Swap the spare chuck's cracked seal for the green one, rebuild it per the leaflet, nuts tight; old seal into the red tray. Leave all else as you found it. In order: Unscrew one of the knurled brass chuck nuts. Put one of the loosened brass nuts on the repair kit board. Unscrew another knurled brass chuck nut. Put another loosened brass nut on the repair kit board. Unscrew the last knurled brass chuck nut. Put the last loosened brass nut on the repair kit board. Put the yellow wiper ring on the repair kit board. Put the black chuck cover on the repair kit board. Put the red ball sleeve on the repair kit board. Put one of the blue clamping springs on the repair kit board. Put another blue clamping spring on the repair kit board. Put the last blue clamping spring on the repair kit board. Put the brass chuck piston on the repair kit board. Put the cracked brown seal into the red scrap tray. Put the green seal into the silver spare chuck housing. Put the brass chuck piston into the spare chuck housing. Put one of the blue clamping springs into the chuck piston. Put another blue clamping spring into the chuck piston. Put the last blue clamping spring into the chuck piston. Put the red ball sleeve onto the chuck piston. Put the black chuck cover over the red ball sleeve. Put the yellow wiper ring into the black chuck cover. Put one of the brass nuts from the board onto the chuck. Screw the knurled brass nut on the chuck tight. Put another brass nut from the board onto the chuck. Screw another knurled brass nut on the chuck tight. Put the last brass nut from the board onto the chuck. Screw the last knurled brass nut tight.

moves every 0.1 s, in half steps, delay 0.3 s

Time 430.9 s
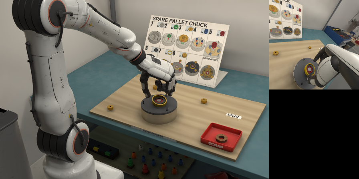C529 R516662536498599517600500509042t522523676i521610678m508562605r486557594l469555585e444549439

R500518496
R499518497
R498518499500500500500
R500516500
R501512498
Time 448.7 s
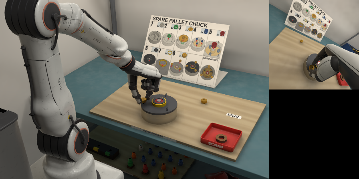C529 R500668538501600500580500560009t522545677i522586678m510564589r486561579l469559572e441549433

R501498498
hold
hold
hold
hold
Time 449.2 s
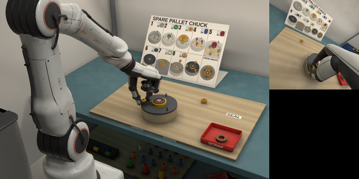C529 R500669538501600500580500560009t523545677i522586678m510564589r486561579l469559572e442549434

hold
R498498499500508500500
R496498498500516500500
R496500498500528500500
R499500497500540500500
R498498499500554500500
R498498499500564500500
R498500499500570500500
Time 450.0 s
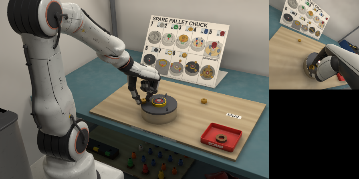C529 R500669538500600500587500549008t522546677i522587678m510564589r486561579l469559572e442549436

R498500499498572499500
R500500500497572501500
R499500502499574502500
R499498502499574502500
R500500500497572501500
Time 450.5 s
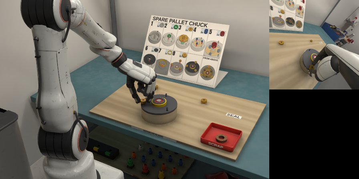C529 R499669537501600501600499493008t522546677i522587678m510564589r486561579l469559572e446550449

R500500500497572501500
R499500502499572502500
R500500500499572502500
R500500500499572502500
R500500500501574503500
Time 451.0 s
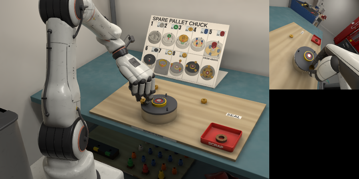C529 R499669538501600500572499431008t522546677i522587678m510564589r486561579l469559572e450555469

R500500500502572501500
R502498501502572501500
R502498501501574503500
R502500501501572503500
R503500499502572501500
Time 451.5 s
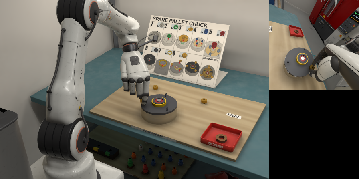C529 R499669538501600500512500401008t522546677i522587678m510564589r486561579l469559572e458562481

R503498499502570501500
R503498499504570502500
R501500498504560502500
R501498498504546502500
R501498498504532502500
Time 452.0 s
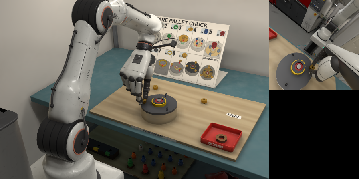C529 R499669539501600499447500415008t521546677i522587678m510564589r486561579l469559572e468567485

R501498498504522502500
R501498498502512501500
hold
hold
Rt501505498i501494498
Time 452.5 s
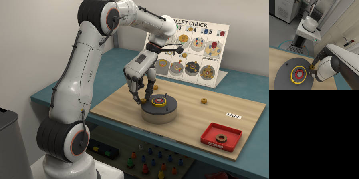C529 R499669539500600499418500443008t522546677i522587678m510564589r486561579l469559572e472567482

Rt500502499i500498499
Rt500499500i500501500
Rt500499500i500501500
Rt500498500i500502500
Rt500497500i499502500
Rt500494500i499506500m500499502r500499502l500499502
Rt500493500i499507500m500501505
Rm500500507r500497509l501497507
Rm500496508r500498506l501498504
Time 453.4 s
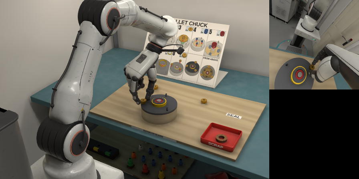C529 R499669539500600500417500444012t521543676i522590678m509564589r486561579l469559572e472566482

R499498497500498500500m499498509l502497505
R499490497500488500500r500498505l501498504
R499482497500474500500m499502505
R499484497500452500500m500500503r500499504
R498490499500432500500r500501502l500501502
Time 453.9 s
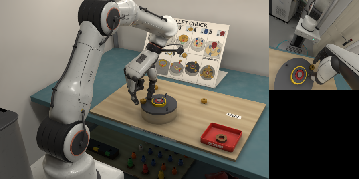C529 R499669539500600500418500443021t521537676i521597678m509561600r486558587l470556579e472566482

R496496498498414499500r500501502
R497498496498400499500m500500501l500501502
R497500496498396499500
R499498497499394497500
R500498496499394497500
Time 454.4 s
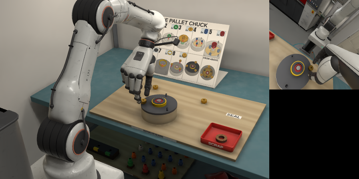C529 R499666539500600501456501410022t521536676i522597678m509561605r486557593l470555583e466566483

R500498496499394497500
R500498496499394497500
R500496496499396497500
R500496496499396497500
R501498498501394498500
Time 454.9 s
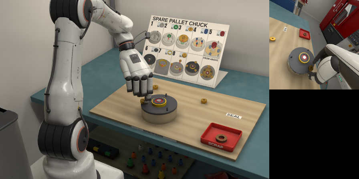C529 R499667538499600501552501415022t521536676i522597678m509561605r486557593l470555584e453557473

R499498497501394498500
R500498496503400499500t500502500i500498500
R500498496502412501500t500507500i500492500
R499500497503424499500i500491500
R501508498503444499500t500503499i500496499m500501499r499500499l500500499
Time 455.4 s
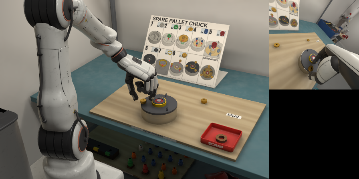C529 R500666538500600499600500497022t521536676i522597678m509561605r486557593l470555584e446550448

R501516498504462500500t500499500i500498500m500501500r499500501l501500500
R501514498504480500500t500502500i500496500
R501510498t500502501i500497501r500500501
Rt500504500i500496500
Rt500501500i500498499
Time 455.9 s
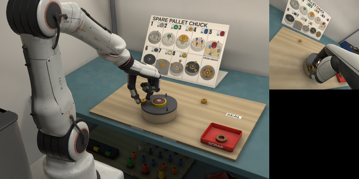C529 R500668538500600499582500557012t521542676i522590678m509562605r486557593l470555584e442549434

R499500497500508500500t500503499i501495498m500500499r500500499l500500499
R499500497500516500500t500506498i501492497m500499495r500500496l500500497
R498500499500526500500t500507498i501490498l501500496
R499498497500538500500i501491498m500500495r500500496l501501496
R499498497500554500500t501506499m500500495r500500496l501501496
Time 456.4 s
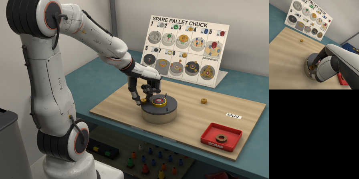C529 R500670538500600500582500558009t522545676i522587678m509562605r486557594l470555584e442549435

R498500499500564500500r500501496
R498500499498568499500m500500496r500501496l500501497
R498500499497572501500m500500496r500501496l500501497
R498500499497572501500
R497500501499570502500t501507498m500500496r500501496l500501497
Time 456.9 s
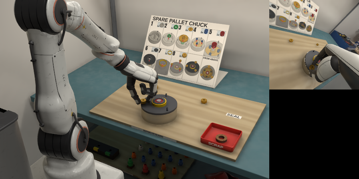C529 R500670538500600501598499520007t521545676i522586678m509562597r486557587l470557578e444549442

R497500501499572502500
R497498501499572502500m500501497r499501497l500501498
R497498501497572501500m500501497r499502498l500501498
R499500502499574502500
R499500502499570502500
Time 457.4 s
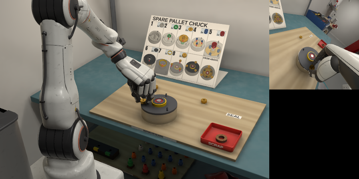C529 R499670538501600501589500454008t521545676i522586678m510562592r486558581l469558574e448552461

R500498500499572502500r500502499
R500498500501572503500
R499500502501572503500
R501498503501572503500
R502498501501572503500
